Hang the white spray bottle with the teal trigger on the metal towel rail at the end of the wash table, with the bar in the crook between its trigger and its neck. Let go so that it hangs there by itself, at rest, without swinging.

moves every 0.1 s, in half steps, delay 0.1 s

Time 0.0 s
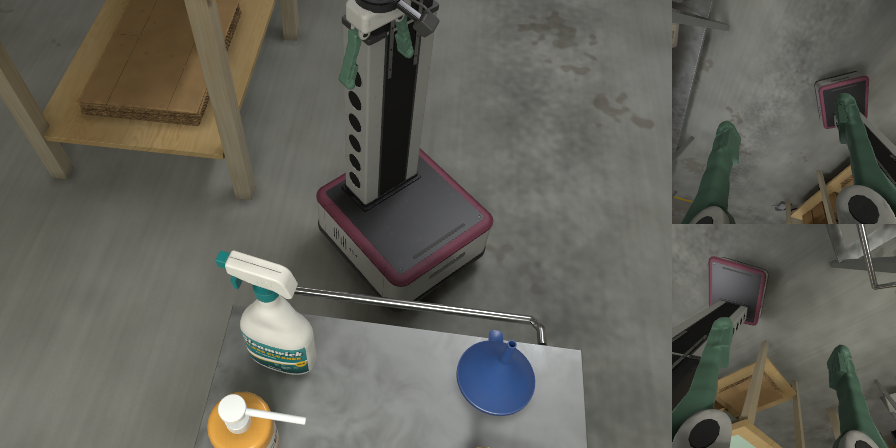C555 R510672442500600500420500441100e455595441 L695672482500600500420500441100e661634528

hold
R501500497
R503498484496504499500
R504496464490512497500
R506494440486520497500e499504498
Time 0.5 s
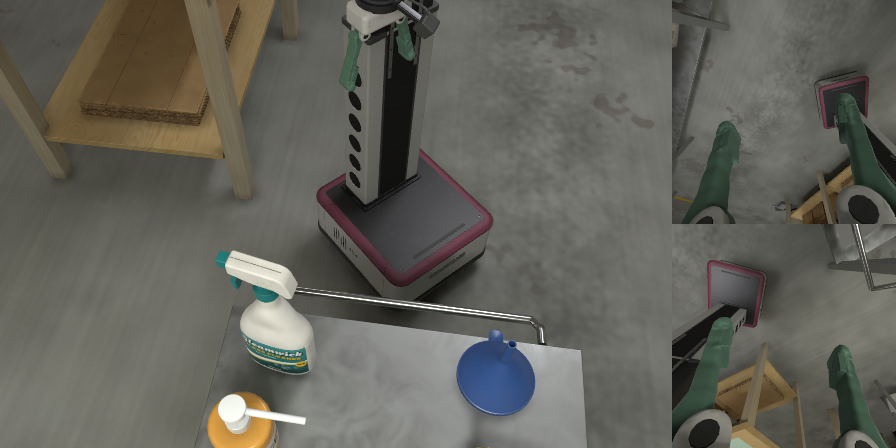C555 R511671439501600498418499443100e455596441 L695672482500600500420500441100e661634528

R508488418481526494500e497516497
R509482397476532492500
R503474380471540489500
R495464365470550488500
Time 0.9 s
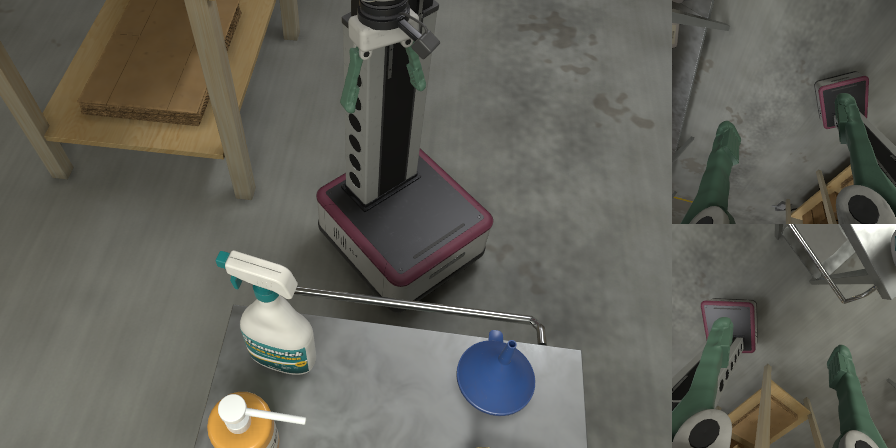C555 R512668420504598483407497462100e454598440 L695672482500600500420500441100e661634528

R488452355469556486500
R476444353468562482500
R462440356469568479500
R450438363472572476500
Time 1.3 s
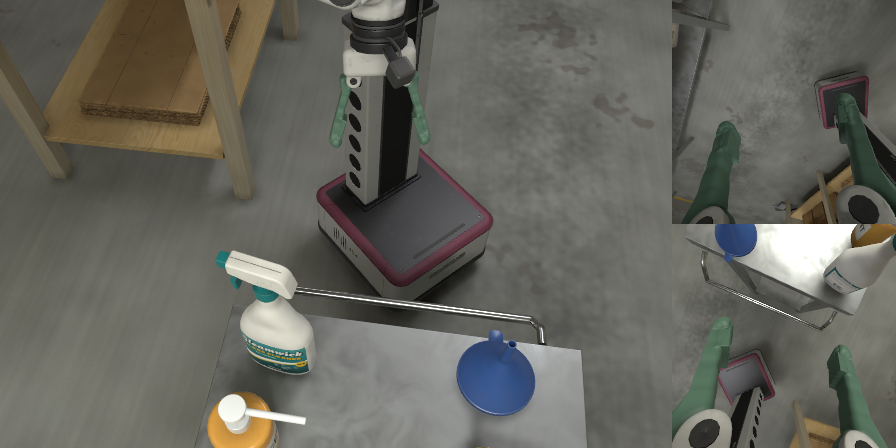C555 R508657389502592460400505506100e454603438 L695672482500600500420500441100e661634528

R439440373475574473500
R429448388481576471500
R424458404486578469500
R424470421491576469500
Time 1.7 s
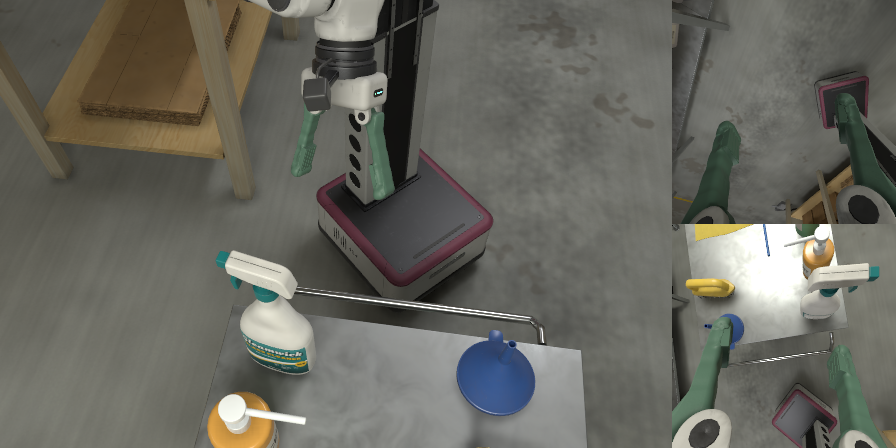C555 R495646362495586449421528555100e457609434 L695672482500600500420500441100e661634528

R427486439495574470500
R435500456500570470500
R446512469504566471500
R457520482509560473500
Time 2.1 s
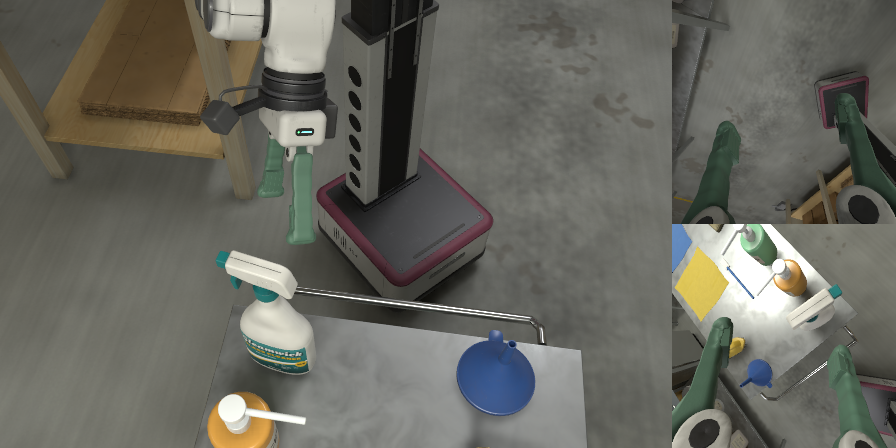C555 R480644350488588454469541586100e463613428 L695672482500600500420500441100e661634528

R469526492513552476500
R480528499513546478500
R489528504513540483500
R494526507512532487500
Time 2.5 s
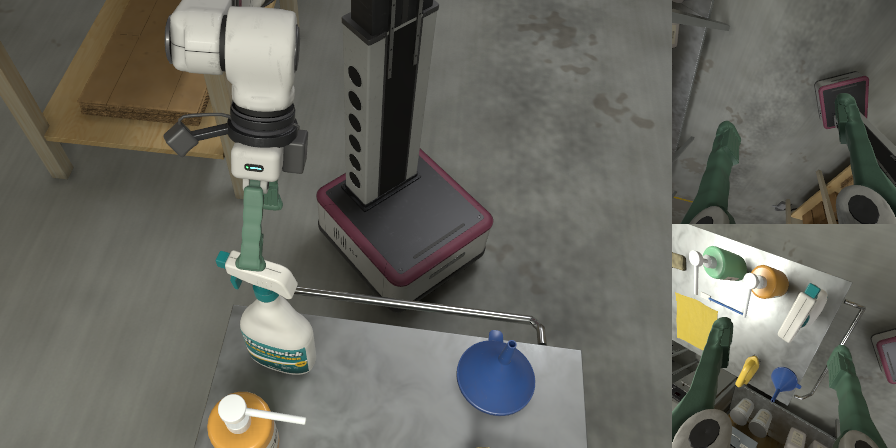C555 R474650349490594467511534594100e470615423 L695672482500600500420500441100e661634528

R498520507511524490500
R503514508508518493500
R502510506505512496500
R501504502503504497500
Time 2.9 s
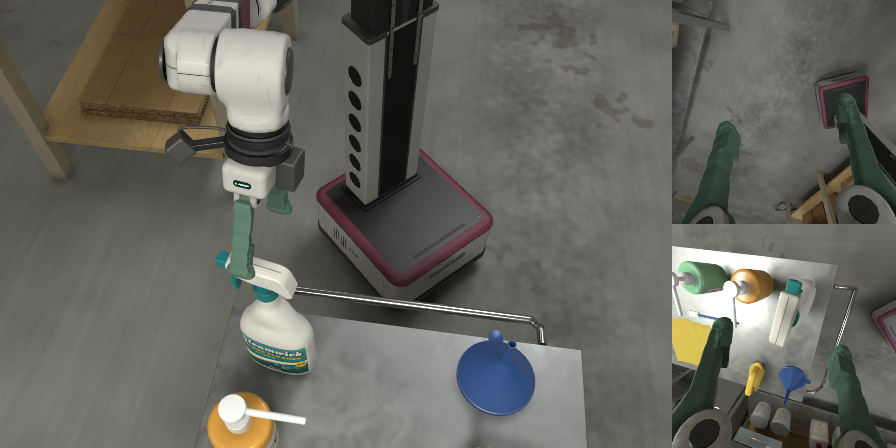C555 R474654350492597476529525592100e474615421 L695672482500600500420500441100e661634528

hold
hold
R498504501500500500466
R499520496
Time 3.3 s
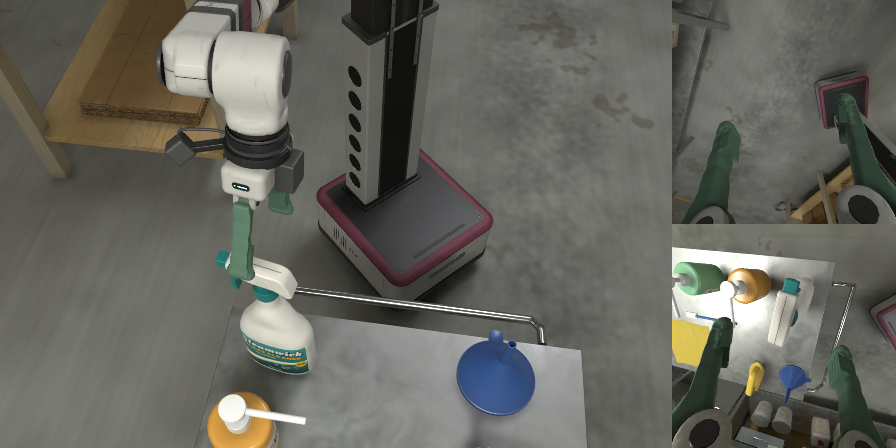C555 R474654350493597477530524592100e475615420 L695672482500600500420500441100e661634528

R497538492500500500460
R497550486498500501460
R497552486498500501460
R498546488500500500460
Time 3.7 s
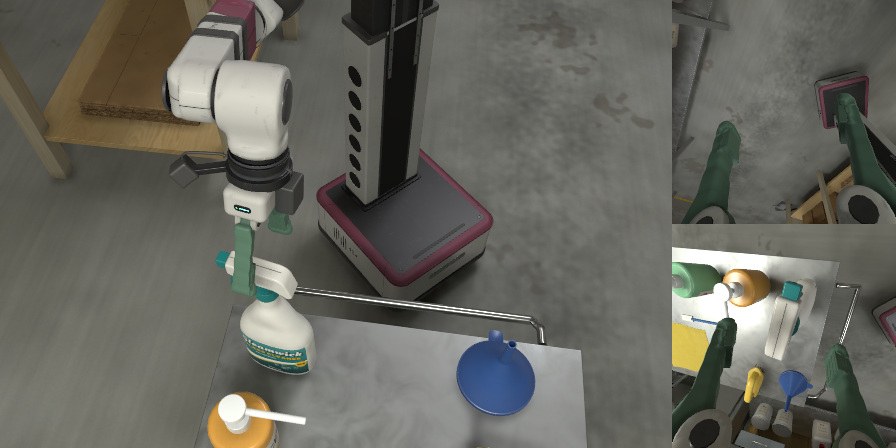C555 R474663348493597477530524592090e476617420 L695672482500600500420500441100e661634528

R497534491500500500460
R499518496500500500463
hold
hold
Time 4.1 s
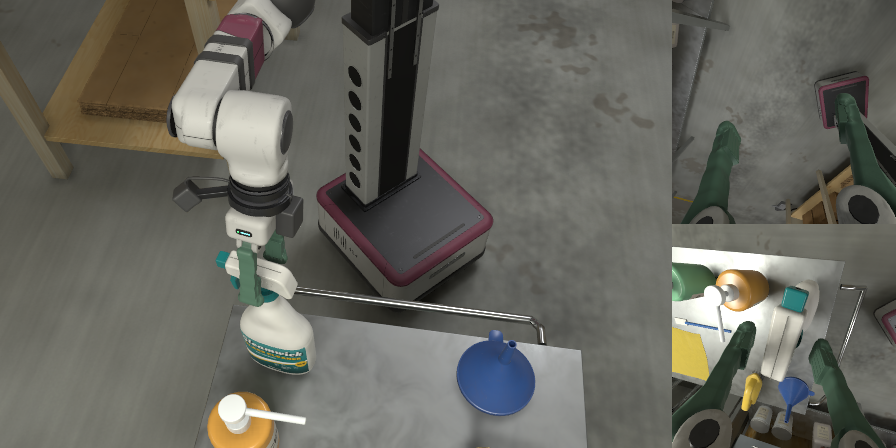C555 R473669346493597477531524592054e479619419 L695672482500600500420500441100e661634528

R500498500498500501460
R500500500500500500460
R500500500
hold
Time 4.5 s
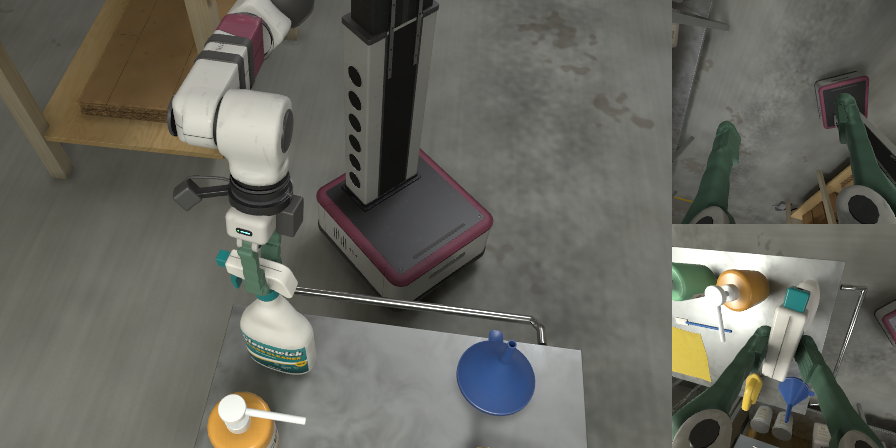C555 R473669347493597477531524592025e479619419 L695672482500600500420500441100e661634528

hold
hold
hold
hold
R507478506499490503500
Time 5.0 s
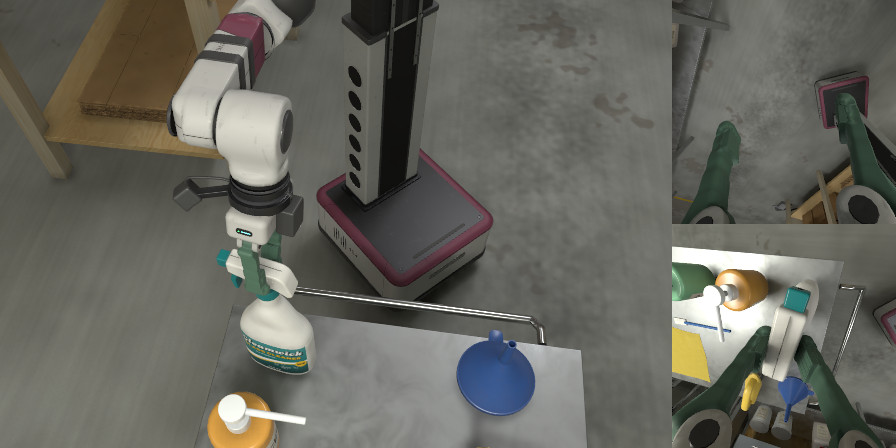C555 R473669347493597478531523592024e479619419 L695672482500600500420500441100e661634528

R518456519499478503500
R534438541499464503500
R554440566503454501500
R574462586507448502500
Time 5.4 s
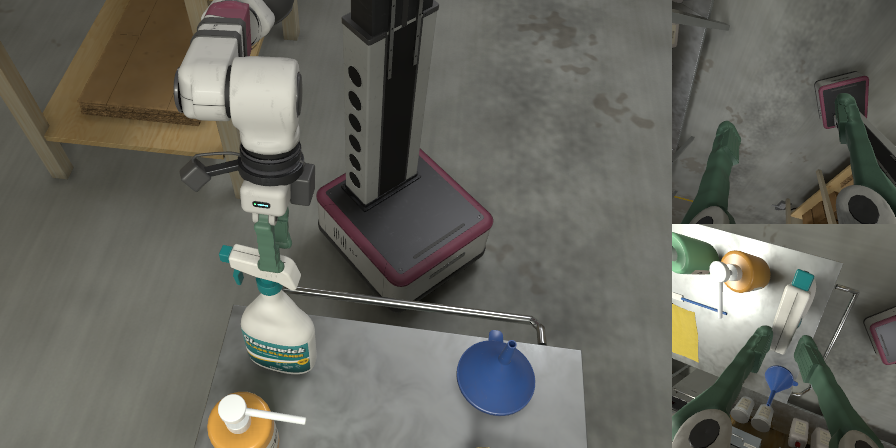C555 R479660352495597476511525596025e473620422 L695672481500600500420500441100e661634527

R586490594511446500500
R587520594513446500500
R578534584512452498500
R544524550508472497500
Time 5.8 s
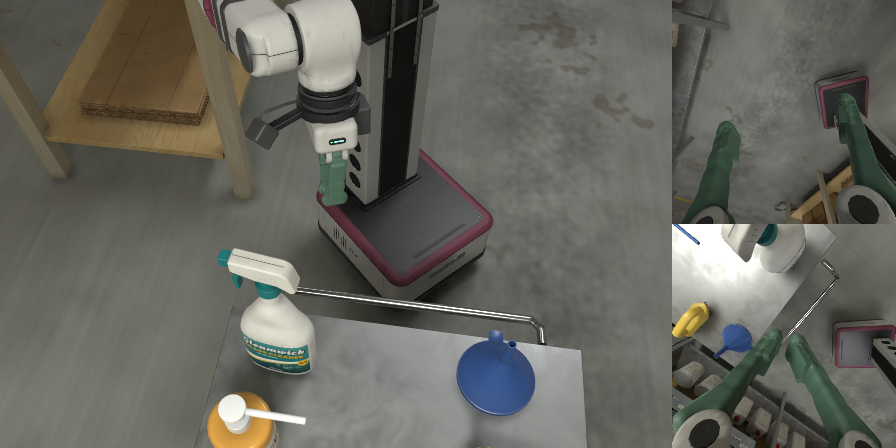C555 R496660372502598481473519594002e463620429 L695672482500600500420500440100e661634528

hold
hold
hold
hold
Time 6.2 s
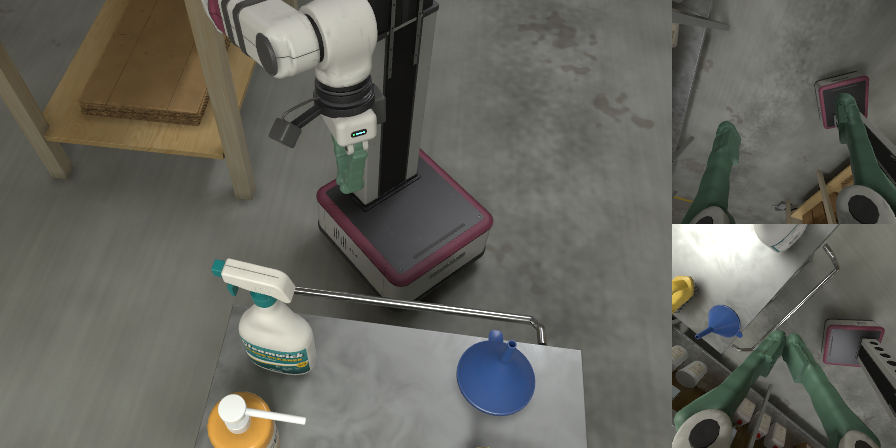C555 R500661376505598483466518592000e461621430 L695672482500600500420500441100e661634528

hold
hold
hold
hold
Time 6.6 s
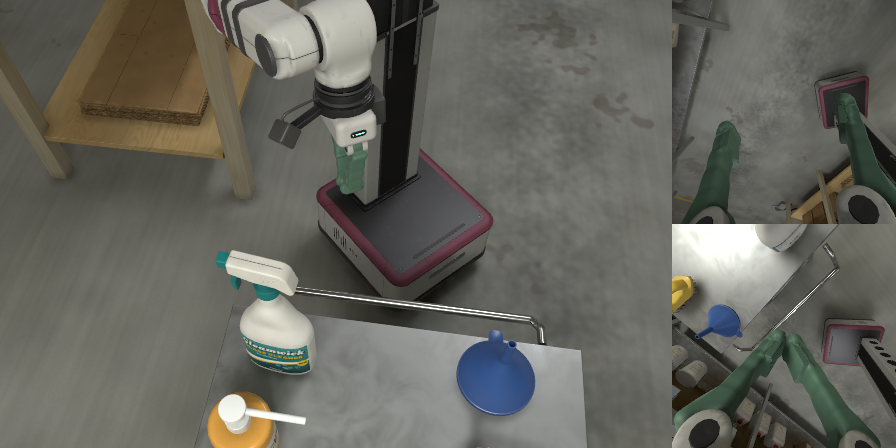C555 R500661376505598483466517592000e461621430 L695672482500600500420500441100e661634528

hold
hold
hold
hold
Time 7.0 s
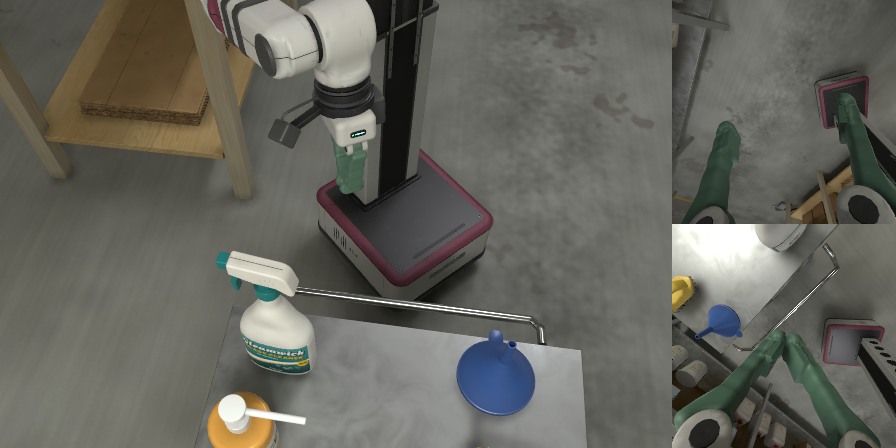C555 R500661376505598483466517592000e461621430 L695672482500600500420500441100e661634528

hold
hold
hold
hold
